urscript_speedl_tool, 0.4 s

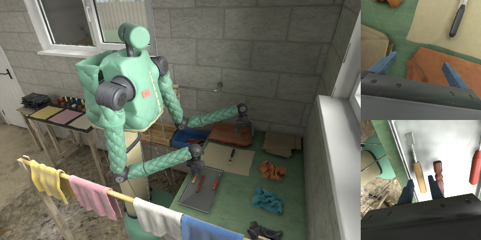R 43 1122 1087, 0 100 0, 92 0 -40, 34. L 459 1061 1435, 11 91 -41, -92 25 30, 110. Base. Camera 1974, -3 53 85, 100 6 0

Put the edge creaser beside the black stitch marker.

speedl(in_tool([0.005, 0.000, 0.051, 0.00, 0.00, 0.00]), a=5) # right
rq_move(175) # right
speedl(in_tool([0.000, 0.000, 0.000, 0.00, 0.00, 0.00]), a=5) # left
rq_move(0) # left
set_base([0.000, 0.000, 0.000])
